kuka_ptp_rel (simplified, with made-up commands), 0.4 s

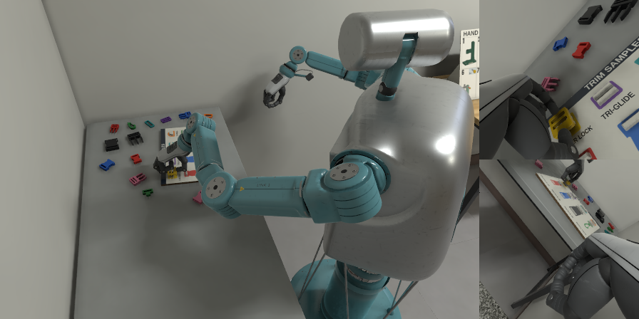R joints 42 57 -23 91 88 -74 -46, 522 -355 52, 0 0 -100, 53 85 0, 0, tips 18 39 106, 19 51 108, 6 44 69. L joints 73 10 -65 66 19 -92 85, 660 128 20, 0 0 -100, -78 -62 0, 15, tips 17 -26 107, 18 -67 108, 7 -45 63. Torso joints 210. Base. Camera 68 758 852, 35 -65 -67, -87 -49 2

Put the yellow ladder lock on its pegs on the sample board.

R: GRIP(0.1)
L: PTP_REL {A1 -0.31, A2 -0.11, A3 -0.02, A4 -0.38, A5 -0.23, A6 0.35, A7 0.30}
L: GRIP(0.1)
